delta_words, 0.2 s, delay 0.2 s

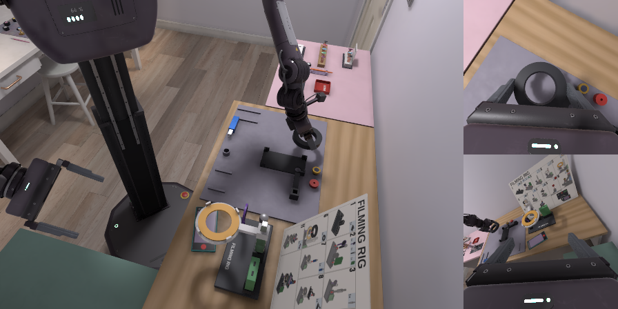R -289 541 325, 86 50 -7, -30 39 -87, 110. L 293 749 752, 47 88 9, 16 2 -99, 101. Base. Camera 833, 2 75 66, 100 -3 0

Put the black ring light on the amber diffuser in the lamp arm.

R near 1 L left 66 up 53 near 85 tipaway 2 cw 24 tipleft 7 close 11 B500500500
